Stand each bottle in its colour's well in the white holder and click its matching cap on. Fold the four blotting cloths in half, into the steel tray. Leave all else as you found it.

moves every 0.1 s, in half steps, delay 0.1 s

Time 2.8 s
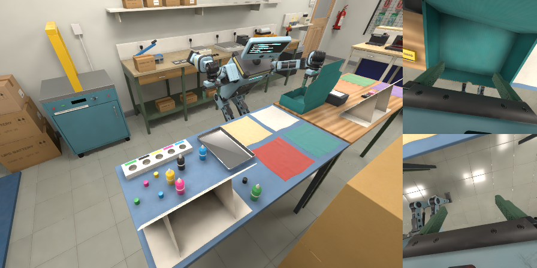C539 R521656540500600499416500446110e488607610 L707651580500600500415500447110e728629646

hold
R500494500 L500494500
R498482501e489500497 L498480501e497480504
R498468501e483492494 L498464501e494462506
R498454501e484480493 L498452501e491452505
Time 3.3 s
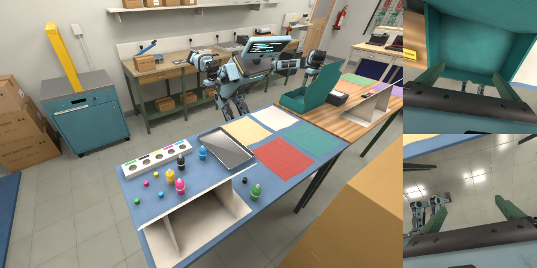C539 R520653540500600499416500446110e487607610 L707648580500600500415500447110e727628646

R500446500500500500500e491476491 L501446502499500498500e490452503
R502452499e492476493 L503452501e492456502
R500458500e493474495 L500458500500500500500e492460502
R500462500e493472495 L499462498e494462501
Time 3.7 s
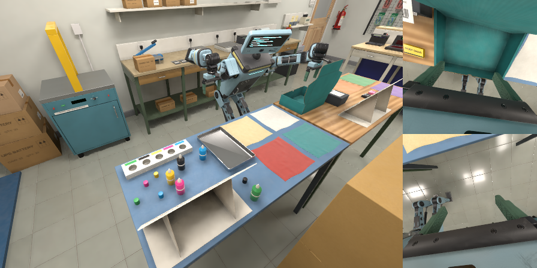C539 R520642540500600499416500446110e485602608 L707637580501600500415501447110e725617647

R500458500e494472494 L499458498e492458502
R500460500e494474494 L500462500e494460501
R502466499e493476492 L502466499e495464503
R502474499e493476492 L502476499e497466504
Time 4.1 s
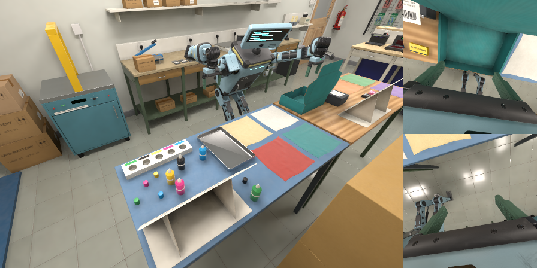C539 R520633540500600499416500446110e484596607 L707628580501600500415501447110e724608647

R501486497e494488494 L502490499501500502500
R499498498e497500495
hold
hold
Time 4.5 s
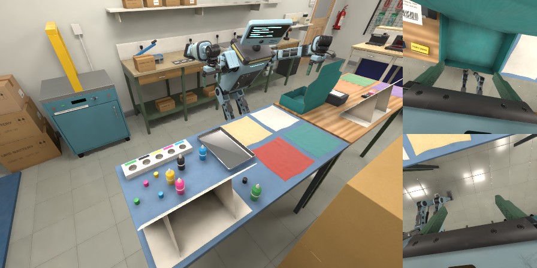C539 R520631540500600499416500446110e482593605 L708626580500600501415500447110e723604648

R501498502500500500500
B500499500
B500496500
B500492500
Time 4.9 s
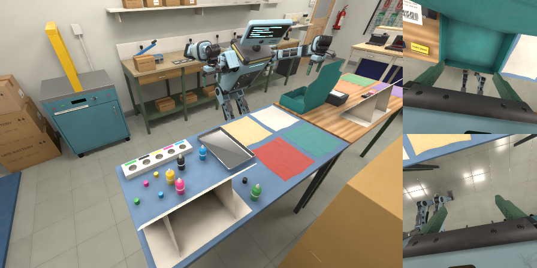C539 R520631540500600499416500446110e482593605 L707626580500600500415500447110e723604648

B500489500
B500486500
B500483500
B500480500
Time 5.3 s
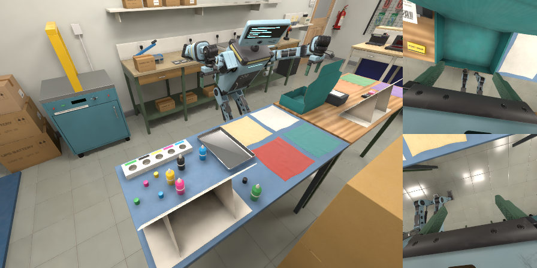C539 R516631537500600499416500446110e479593603 L703626577500600500415500447110e720604646

B500477500
B500474500
B500472500
B500470500
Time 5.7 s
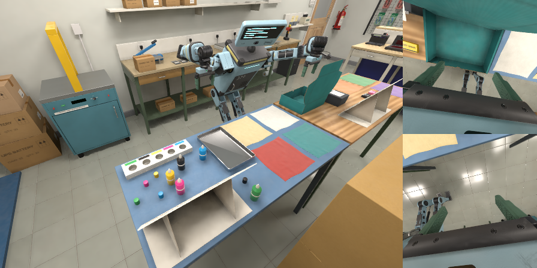C539 R507631531500600499416500446110e470593598 L694626572500600500415500447110e711604640

B500468500
B500466500
B500464500
B500463500
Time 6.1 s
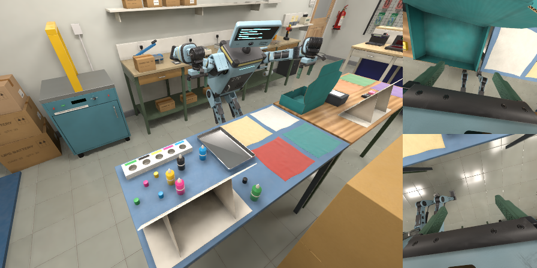C539 R495631523500600499416500446110e459593590 L682626564500600500415500447110e700604633

B500462500
B500462500
B500461500
B500461500
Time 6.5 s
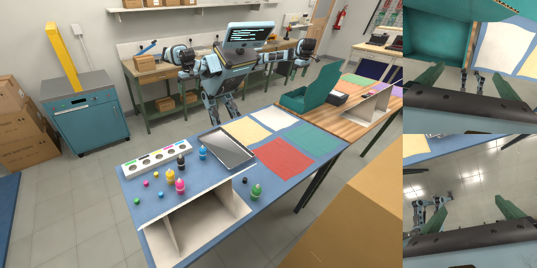C539 R481631514500600499416500446110e445593581 L668626555500600500415500447110e686604624

B500461500
B500462500
L500500500 B500462500
B500463500
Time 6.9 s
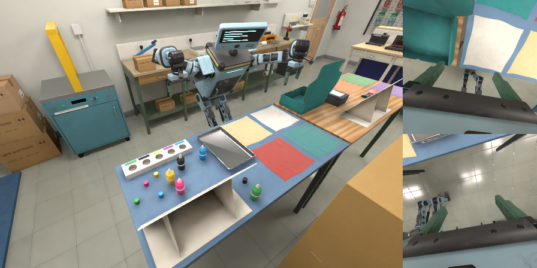C539 R467631505500600499416500446110e430593572 L654626546500600500415500447110e671604615

B500465500
B500467500
B500468500
B500470500
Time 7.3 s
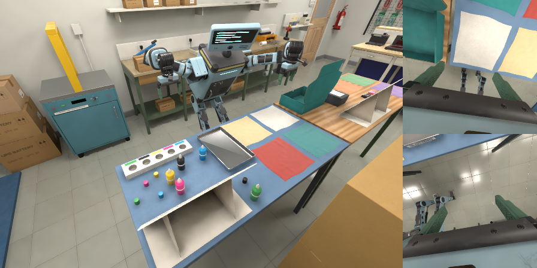C539 R454631497500600499416500446110e417593564 L641626537500600500415500447110e658604606

B500472500
L500500500 B500475500
B500478500
B500481500
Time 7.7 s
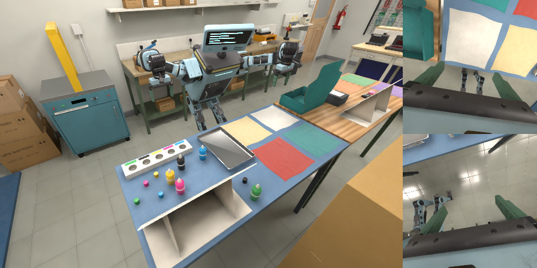C539 R444631491500600499416500446110e407593557 L631626531500600500415500447110e648604600

B500484500
B500487500
B500490500
B500493500
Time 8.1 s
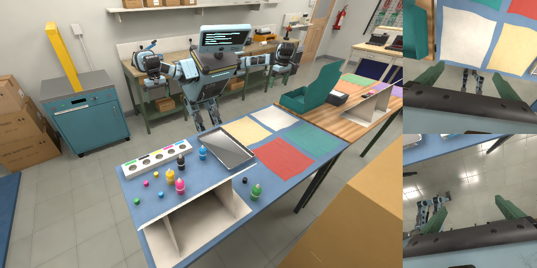C539 R438631487500600499416500446110e401593553 L625626527500600500415500447110e642604596

hold
B500498500
B502497499
B504494498
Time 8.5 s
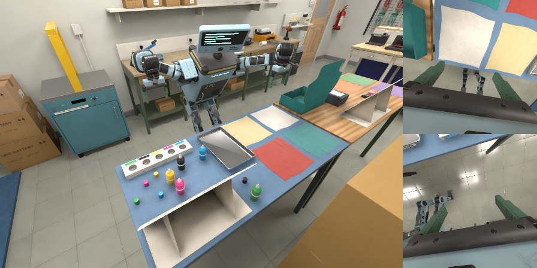C539 R437631487500600499416500446110e399593552 L624626527500600500415500447110e640604595

B505491497
B507488496
B509485495
B511483494
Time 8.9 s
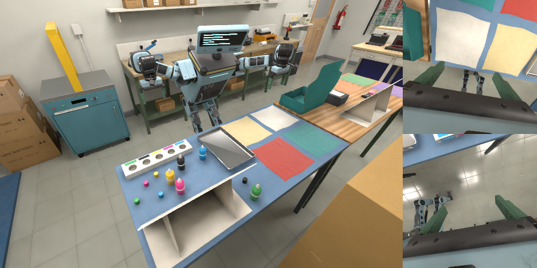C539 R433631483500600499415500447110e397593550 L621626521500600500415500448110e638604590

B512480494
B514477493
B515475492
B516473491
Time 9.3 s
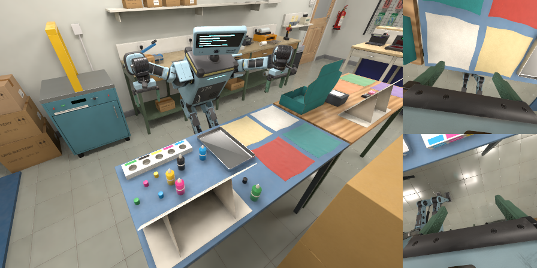C539 R426631475500600499414500449110e391593543 L614626509500600500414500450110e633604579

B517471490
B519469490
B520467489
B521466489
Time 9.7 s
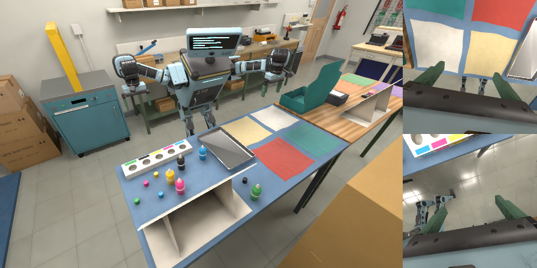C539 R415631464500600499413500451110e382593533 L604626493500600500412500452110e625604562

B521464488
B522463488
B523462488
B523461487
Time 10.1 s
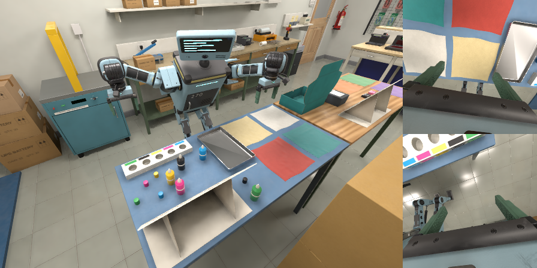C539 R400631451500600499411500454110e370593522 L590626473500600500410500455110e614604542

B524461487
B524460487
B524460487
B524460487
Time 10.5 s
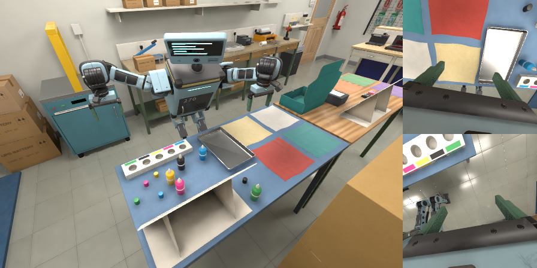C539 R384631438500600499409500458110e357593510 L575626452500600500409500459110e602604520

B524461487
B523461487
B522462488
B522463488
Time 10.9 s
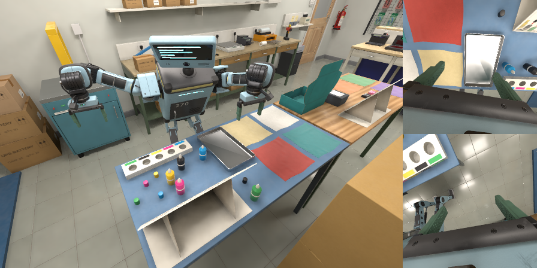C539 R368631425500600499408500462110e343593498 L559626432500600500407500463110e588604499

B522464488
B521465489
B520467490
B519469490
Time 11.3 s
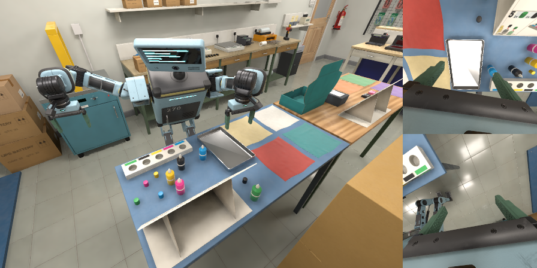C539 R353631414500600499406500465110e331593488 L544626414500600501406500466110e575604480

B518471490
B516473491
B515475492
B514477492
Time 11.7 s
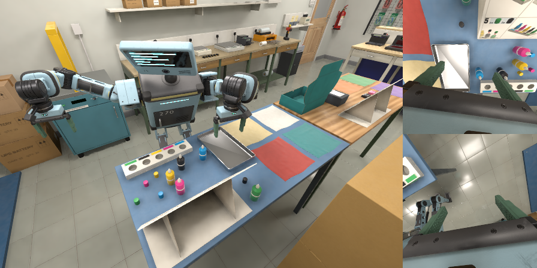C539 R340631406500600499405500467110e320593480 L531626401500600501405500469110e564604465

B512480493
B510483494
B509485495
B507488496
